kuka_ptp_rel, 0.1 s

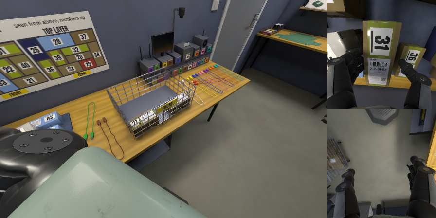R joints 164 38 -141 108 -83 51 75, 439 -305 394, 0 0 -100, 48 88 0, 126, tips 0 -75 145, 23 74 147, 0 74 147, -23 74 147. L joints 50 128 -101 65 -59 39 11, -76 819 136, 0 0 -100, -91 40 -1, 82, tips 0 50 145, 23 -49 146, 0 -49 146, -23 -49 146. Torso joints 691. Base. Head 29 49. Camera 120 40 615, 58 32 -75, 48 -88 0

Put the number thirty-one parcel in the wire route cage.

L: PTP_REL {A1 0.05, A2 -0.08, A3 -0.17, A4 -0.18, A5 0.07, A6 0.10, A7 -0.08}
L: GRIP(81.9)
